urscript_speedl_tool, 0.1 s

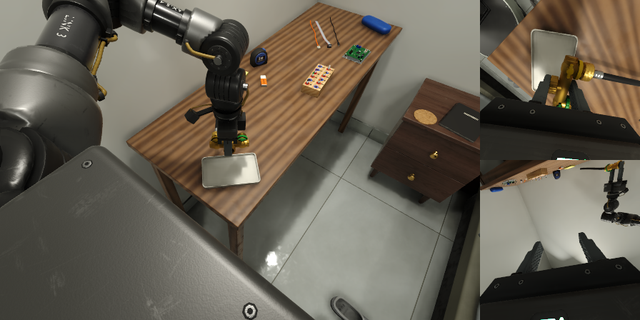R 476 440 167, -41 -11 91, -91 2 -41, 70. L -33 546 446, -2 100 0, -3 0 100, 36. Camera 644, 0 81 59, 100 0 0

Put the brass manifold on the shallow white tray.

speedl(in_tool([0.000, 0.000, 0.000, 0.00, 0.00, 0.00]), a=5) # right
rq_move(92) # right
speedl(in_tool([0.000, 0.000, 0.000, 0.00, 0.00, 0.00]), a=5) # left
rq_move(255) # left
